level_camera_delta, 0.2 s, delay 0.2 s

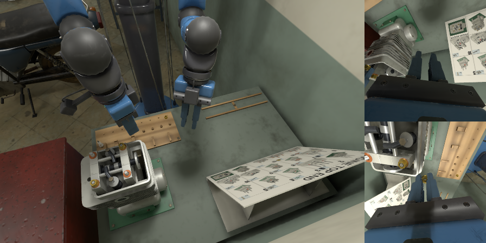R -133 420 255, 11 99 -5, -57 11 81, 12. L 22 437 282, -10 91 -41, 97 0 -24, 20. Base. Camera 714, 0 84 54, 100 -1 0

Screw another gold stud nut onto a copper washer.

R514472415499476508496 L500500500 B500500500
